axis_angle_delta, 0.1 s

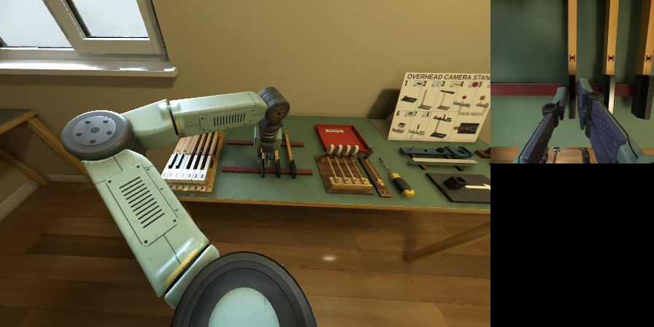R 680 -83 71, 17 -1 -98, -7 -100 0, 15. Camera 236 -2 518, 69 -1 -73, -2 -100 0

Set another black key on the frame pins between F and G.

position: 0.0 0.0 -1.0
